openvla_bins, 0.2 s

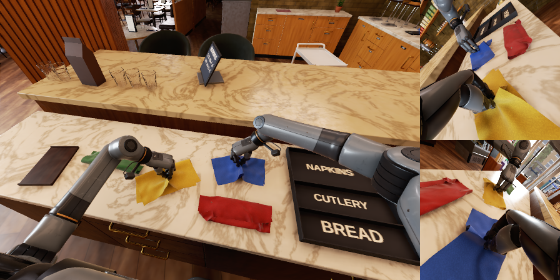R 129 101 736, 1 70 71, -100 0 2, 0, tips 16 39 124, 24 53 126, 6 52 125, -13 48 121. L -178 150 703, -2 69 72, -96 19 -21, 0, tips 15 -42 124, 24 -54 126, 6 -48 125, -13 -47 121. Base. Head 12 46. Camera 644, 0 -70 -72

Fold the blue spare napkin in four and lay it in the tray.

128 125 125 128 128 128 0 128 128 128 128 128 128 128 128 128 128 128 128 128 126 126 128 128 128 0 128 128 128 128 128 128 128 128 128 128 128 128 128 128 128 128 128
